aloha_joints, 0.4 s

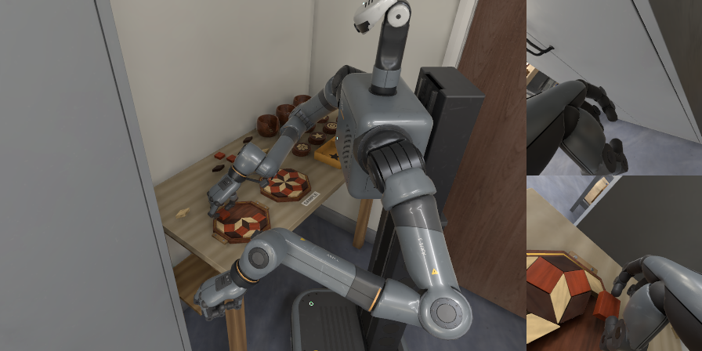R joints 24 43 -59 120 11 -63 33, 492 -44 40, 17 -13 -98, 76 64 4, 15, tips 17 24 108, 26 67 109, 6 44 64, -13 42 57. L joints -21 53 0 135 26 -70 42, 446 364 106, 0 1 -100, -98 -18 -1, 13, tips 17 -26 108, 26 -67 109, 6 -44 74, -13 -40 67. Torso joints 686. Base. Camera 331 872 868, 2 -80 -59, -100 -1 -1
[-0.366, 0.929, 0.004, 2.356, 0.456, -1.222, 0.727, 0.13, 0.017, -0.026, 0.108, 0.026, -0.067, 0.109, 0.006, -0.044, 0.074, -0.013, -0.040, 0.067, 0.416, 0.747, -1.030, 2.099, 0.187, -1.103, 0.568, 0.16, 0.017, 0.024, 0.108, 0.026, 0.067, 0.109, 0.006, 0.044, 0.064, -0.013, 0.042, 0.057, 0.686, 0.000, 0.000, 0.000]

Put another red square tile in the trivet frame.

[-0.366, 0.928, 0.005, 2.356, 0.457, -1.221, 0.726, 0.13, 0.017, -0.026, 0.108, 0.025, -0.067, 0.109, 0.006, -0.044, 0.075, -0.013, -0.040, 0.067, 0.414, 0.734, -1.038, 2.094, 0.175, -1.108, 0.575, 0.01, 0.017, 0.032, 0.105, 0.025, 0.059, 0.106, 0.006, 0.044, 0.064, -0.013, 0.042, 0.058, 0.686, 0.000, 0.000, 0.000]
